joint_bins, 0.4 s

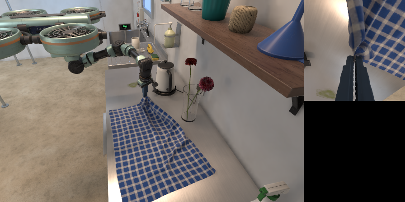R joints -3 107 94 78 77 103 -9, 460 -237 145, 1 24 -97, -90 -42 -11, 3. Torso joints 563. Camera 310 -1120 784, 17 77 -61, 98 -22 -1

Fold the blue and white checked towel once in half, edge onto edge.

126 125 124 168 117 105 36 14 128
